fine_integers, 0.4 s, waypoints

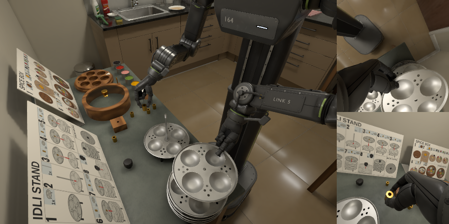R 429 -194 158, 26 31 -91, 77 -64 0, 7, tips 13 25 104, 13 51 106, 6 37 57, -8 34 50, -18 34 46. L 392 141 133, 92 -1 -39, 39 -1 92, 0, tips 13 -34 104, 19 -45 105, 4 -43 104, -8 -32 49, -18 -35 43. Base. Camera 746 297 632, -50 -55 -67, -72 69 -2
42894,-19403,15783,-26352,-12409,-5613,685,1285,2453,10430,1327,5108,10556,576,3687,5670,-797,3428,5042,-1794,3394,4558,39160,14073,13254,15073,14859,9862,0,1308,-3450,10445,1890,-4497,10500,430,-4340,10433,-795,-3193,4938,-1823,-3464,4288,0,0,0

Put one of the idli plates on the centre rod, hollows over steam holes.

42567,-16063,18018,-24191,-15405,-5141,0,1385,3053,10230,1310,4645,10393,568,3681,5688,-801,3388,5074,-1778,3395,4547,39143,14083,13286,15048,14834,9886,0,1601,-6636,8608,1601,-2926,9738,421,-2907,9603,-811,-3264,4909,-1797,-3466,4283,-17,-13,0
